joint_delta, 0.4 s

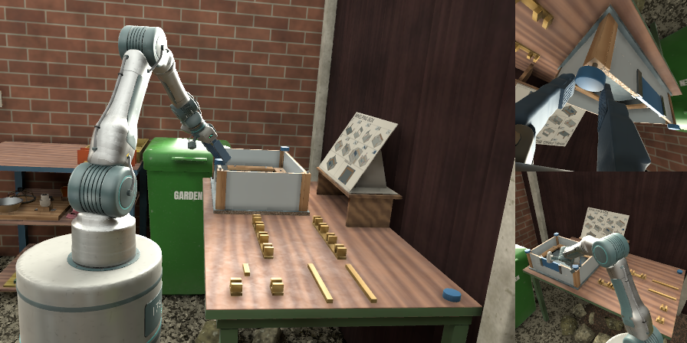R joints -81 26 100 -52 33 81, 236 635 977, 50 41 -77, -64 77 -1, 42. Torso joints 81. Base. Camera 422 -987 1312, -2 97 -23, 100 4 7

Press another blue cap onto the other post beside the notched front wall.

R502513510470484534490
